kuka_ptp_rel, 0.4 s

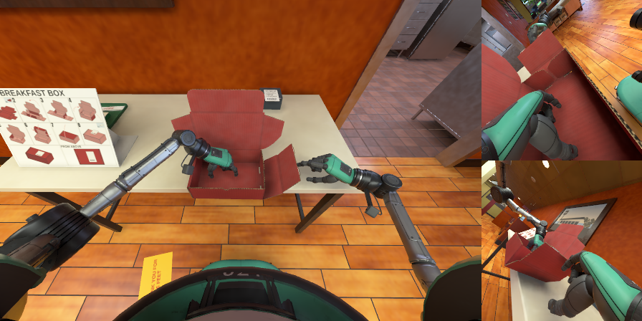R joints -4 28 11 91 116 -72 -92, 424 -230 876, 34 67 -66, 29 59 75, 41, tips 15 10 125, 15 87 125, 6 43 74, -10 40 66, -21 39 60. L joints 36 32 -45 90 73 -69 -53, 452 66 816, 1 0 -100, -8 100 0, 55, tips 15 1 124, 15 -94 125, 6 -44 74, -10 -41 66, -21 -39 60. Torso joints 300. Base. Head 0 48. Camera 106 -1 1349, 62 0 -79, 0 -100 0

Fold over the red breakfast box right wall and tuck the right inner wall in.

R: PTP_REL {A1 1.58, A2 -1.67, A3 -2.78, A4 1.41, A5 -0.91, A6 0.43, A7 0.70}
R: GRIP(32.8)
R: SET_thumb({thumb_x 0.0, thumb_y 2.6, thumb_z -0.5})
R: SET_index({index_x 0.0, index_y -5.6, index_z -0.5})
L: GRIP(51.2)
